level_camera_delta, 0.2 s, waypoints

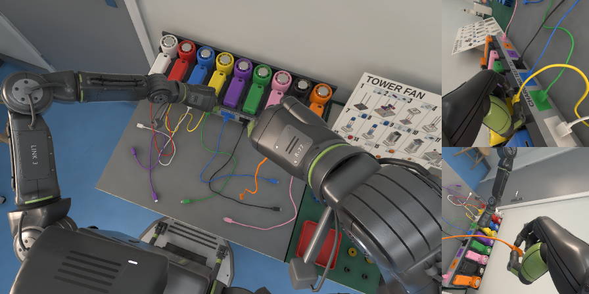R 96 405 153, 28 85 45, -84 -1 54, 1, tips 18 36 107, 18 58 108, 7 45 63, -10 43 56, -22 42 51. L -35 857 448, 21 81 54, -92 -2 39, 1, tips 21 -36 106, 18 -59 109, 7 -45 64, -10 -43 57, -22 -42 51. Base. Camera 951, 1 95 32, 100 -1 0

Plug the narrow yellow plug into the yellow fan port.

R500500500500500500499t502511494i502489493m500499500r500500500l501499501 L501498502509500496499t498496498i501504498m500500500r500500500l500500500 B500500500
